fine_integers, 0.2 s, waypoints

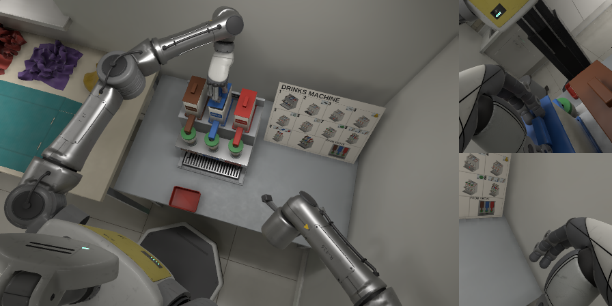R 475 -331 342, 0 0 -100, 82 -57 0, 66, tips 12 9 134, 26 92 136, 7 92 135, -11 43 71. L 683 115 387, -3 -13 -99, 95 30 -7, 34, tips 14 -24 134, 26 -75 135, 7 -75 135, -11 -47 60. Base. Camera 259 -214 1271, 27 18 -94, 55 -83 0
47484,-33107,34176,-27869,-14482,15,6630,1183,942,13407,2617,9161,13554,695,9221,13547,-1063,4335,7106,68315,11515,38677,18163,24938,-1952,3441,1426,-2432,13399,2600,-7508,13533,704,-7477,13478,-1080,-4701,6001,0,0,0

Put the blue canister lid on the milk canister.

47474,-33115,34178,-27871,-14485,16,6648,1165,890,13409,2615,9142,13555,692,9197,13549,-1062,4334,7115,68260,11372,38279,18458,25119,-1117,1937,1329,-3846,13097,2472,-6681,13347,695,-6791,13238,-1078,-4637,6012,-2,-3,-2
